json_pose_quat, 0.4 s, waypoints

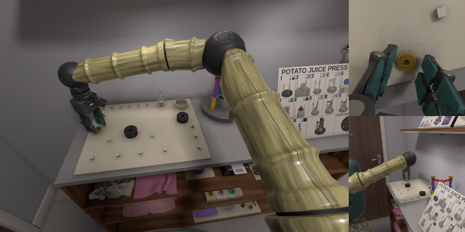R 640 310 47, -1 0 -100, -89 46 1, 40. Base. Head -3 41. Camera 135 -4 526, 75 -4 -66, -5 -100 0
{"arm": {"position": [0.640, 0.310, 0.047], "rotation": [0.002, 0.518, -0.855, -0.004], "gripper": 0.040}, "base": [0.000, 0.000, 0.000], "head": [-0.049, 0.719]}

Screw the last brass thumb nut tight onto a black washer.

{"arm": {"position": [0.640, 0.310, 0.029], "rotation": [0.002, 0.518, -0.856, -0.004]}}
